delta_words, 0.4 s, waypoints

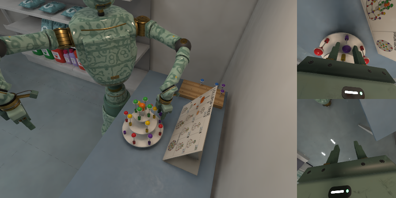R -504 588 387, 2 100 1, 69 -1 -72, 45. L 80 771 570, -11 99 -3, 35 1 -94, 41. Base. Camera 892, 1 74 67, 100 -1 0

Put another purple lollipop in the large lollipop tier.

R right 0 L right 1 up 8 tipnear 1 B500500499
